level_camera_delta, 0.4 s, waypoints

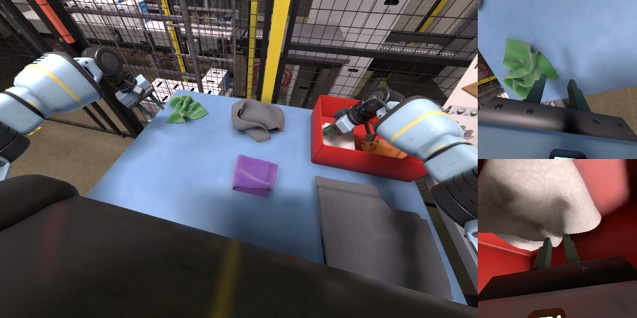R 349 464 468, -32 89 33, -69 1 -72, 23. L -332 404 526, 26 95 19, -75 32 -58, 42. Base. Head 14 54. Camera 502, 0 81 58, 100 0 0

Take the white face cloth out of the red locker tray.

R500503500500500500494 L500500500 B500500500
